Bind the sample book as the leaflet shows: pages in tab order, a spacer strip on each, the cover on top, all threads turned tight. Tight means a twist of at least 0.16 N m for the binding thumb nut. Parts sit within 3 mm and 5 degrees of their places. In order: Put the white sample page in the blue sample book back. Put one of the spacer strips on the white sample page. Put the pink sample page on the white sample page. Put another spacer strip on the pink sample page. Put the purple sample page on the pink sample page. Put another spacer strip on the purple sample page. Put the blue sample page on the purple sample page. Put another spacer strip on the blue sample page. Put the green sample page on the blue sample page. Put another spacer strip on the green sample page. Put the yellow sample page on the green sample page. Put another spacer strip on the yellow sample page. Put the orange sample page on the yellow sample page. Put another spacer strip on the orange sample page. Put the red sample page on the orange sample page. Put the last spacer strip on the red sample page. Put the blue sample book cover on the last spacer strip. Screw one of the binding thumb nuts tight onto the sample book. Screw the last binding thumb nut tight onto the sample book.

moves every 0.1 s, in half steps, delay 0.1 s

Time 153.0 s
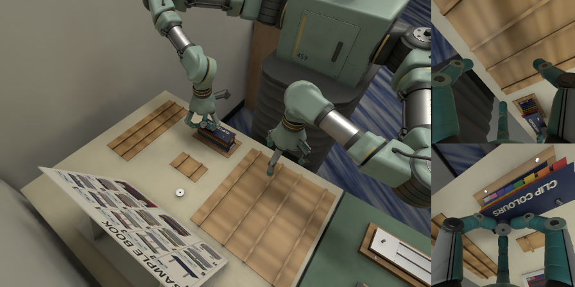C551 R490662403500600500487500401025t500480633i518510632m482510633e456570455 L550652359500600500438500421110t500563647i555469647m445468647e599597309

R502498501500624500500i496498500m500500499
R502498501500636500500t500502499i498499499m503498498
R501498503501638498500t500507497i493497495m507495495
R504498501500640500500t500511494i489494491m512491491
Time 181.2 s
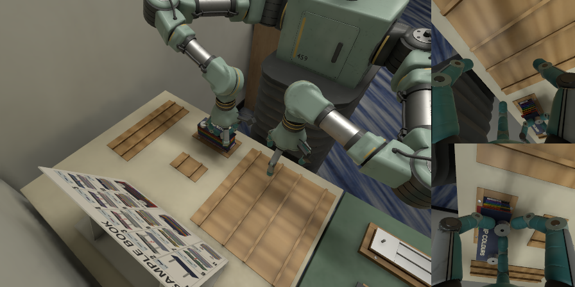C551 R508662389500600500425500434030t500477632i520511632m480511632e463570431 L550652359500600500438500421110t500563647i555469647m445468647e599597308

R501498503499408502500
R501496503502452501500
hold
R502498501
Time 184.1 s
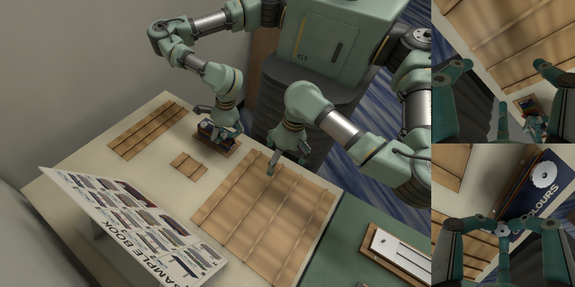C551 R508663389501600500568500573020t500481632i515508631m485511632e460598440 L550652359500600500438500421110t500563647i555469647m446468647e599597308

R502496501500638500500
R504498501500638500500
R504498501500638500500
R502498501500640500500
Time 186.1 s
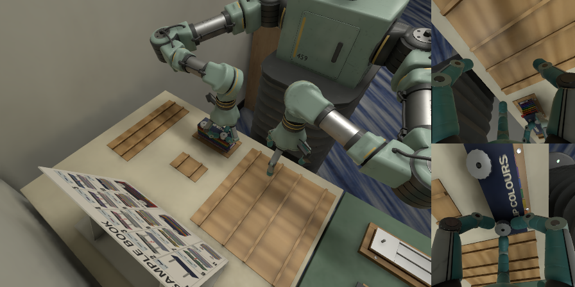C551 R508662389500600499598500521030t500477633i520511632m480512633e461605441 L550652359500600500438500421110t500563647i555469647m446468647e599597308

R502496501500362500500
R502496501499362502500
R502496501499360502500
R502498501499360502500
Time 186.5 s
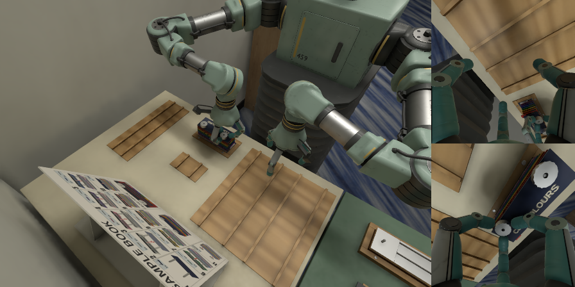C551 R508662389500600499551500586030t500477633i520512633m480512633e459597440 L550652359500600500438500421110t500563647i555469647m445468647e599597308

R502498501500362500500
R502498501500362500500
R502496501500362500500
R501496503499360502500
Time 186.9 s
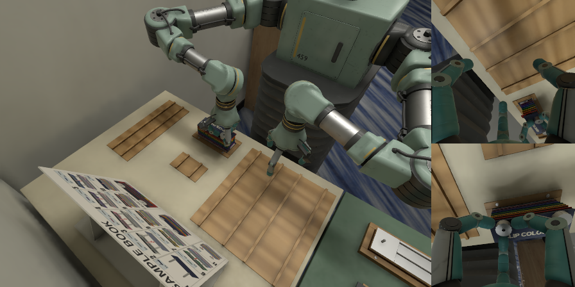C551 R508662389500600500470500595030t500477633i520512633m480512633e459589438 L550652359500600500438500421110t500563647i555469647m446468647e599597308

R501496503499360502500
R501498503499362502500
R502498501500362500500
R502498501500362500500
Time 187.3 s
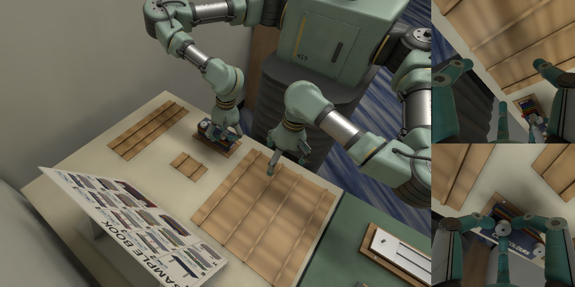C551 R508662389500600499409500541030t500477633i520512633m480512633e460581436 L550652359500600500438500421110t500563647i555469647m445468647e599597308

R502496501500360500500
R502498501499360502500
R502498501499362502500
R502498501499362502500
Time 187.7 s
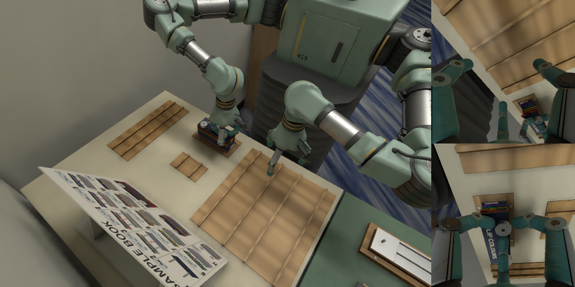C551 R508662389500600499408500460030t500477633i520512633m480512633e461574433 L550652359500600500438500421110t500563647i555469647m446468647e599597308

R502496501502362501500
R502496501502368501500
R502498501500408500500
R502498501500452500500
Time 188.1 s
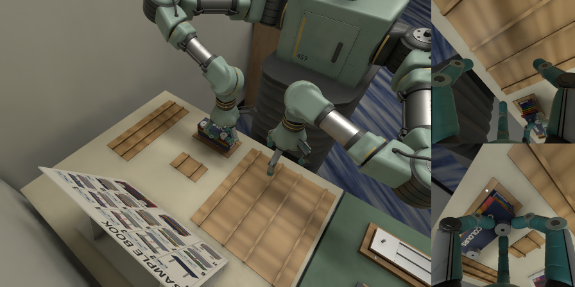C551 R508662389500600500465500406030t500477633i520512633m480512633e463567430 L550652359500600500438500421110t500563647i555469647m445468647e599597308

hold
hold
hold
R501498503t500505500i496498500m503497500
R501500503499508502500m504497500
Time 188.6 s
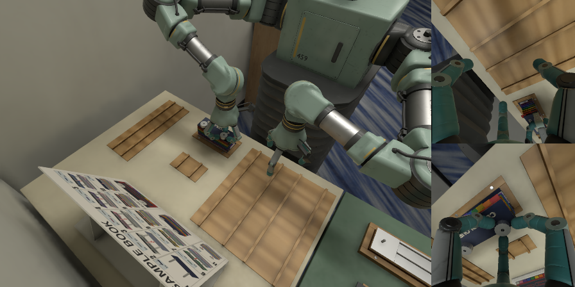C551 R508662389500600500477500403030t500477633i520512633m480512633e464566429 L550652359500600500438500421110t500563647i555469647m446468647e599597308

R501500503499546502500t500505500i496497500m504497500
R501500503500590500500t500499500i496497500m504497500e493524508
R501498503500624500500t500500499i498499499m501499499
R501498503500636500500t500503497i495498496m505497496
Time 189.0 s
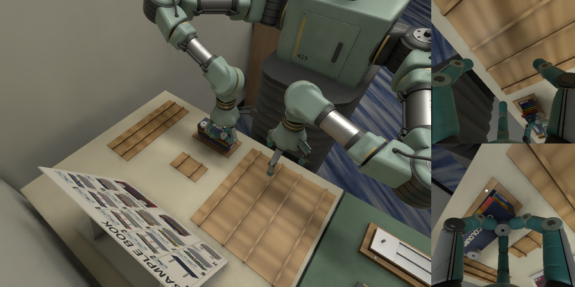C551 R508662389500600500439500421022t500480633i517508633m484510633e463569431 L551652359500600500438500421110t500563647i555469647m445468647e599597308

R503498503500640500500t500506496i492496494m508495494
R503498503500640500500t500507496i490495493m509494493
R504498501498640499500i491496495
R502498501498638499500m508494494
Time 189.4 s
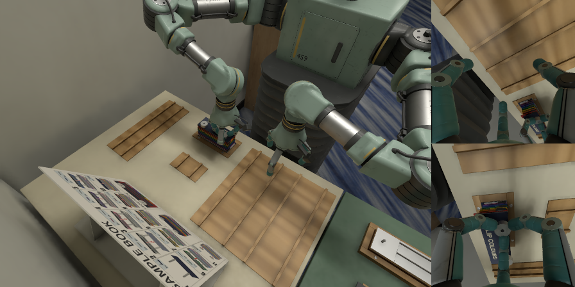C551 R508663389500600501402500482020t500481631i516508631m485510632e461574433 L550652359500600500438500421110t500563647i555469647m445468647e599597308

R502498501498638499500
R502496501500638500500
R502496501500640500500
R502496501500640500500
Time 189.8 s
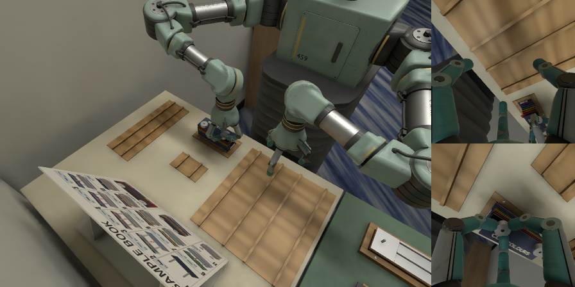C551 R508663389500600500420500560020t500482632i516508632m485510632e460582436 L550652359500600500438500421110t500563647i555469647m445468647e599597308

R502496501500640500500
R503496503500638500500
R501498503500638500500
R504498501500640500500
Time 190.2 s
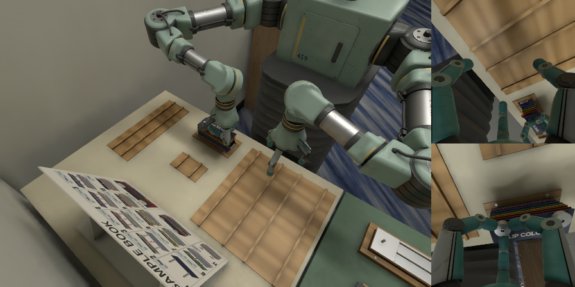C551 R508663389500600500491500600020t500482632i516508632m485510632e459590438 L550652359500600500438500421110t500563647i555469647m445468647e599597308

R502498501500640500500
R502496501500640500500e503540508
R501496503500638500500
R502496501500638500500
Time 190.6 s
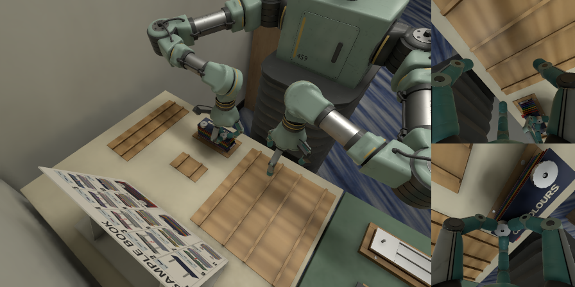C551 R508663389501600500568500573020t500482632i515508632m485510632e459598440 L550652359500600500438500421110t500563647i555469647m446468647e599597308

R502496501500638500500
R502498501500640500500
R502498501500640500500
R501498503500640500500
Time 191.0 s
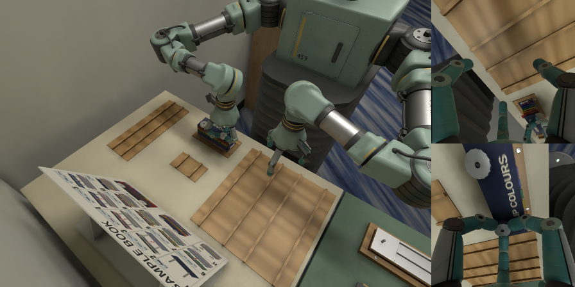C551 R508663389500600499600500498020t500482632i515508632m485510632e461605441 L550652359500600500438500421110t500563647i555469647m445468647e599597308

R501498503500638500500
R503496503500638500500
R503498503500638500500
R501496503500632500500t500504498i494497496m506495496
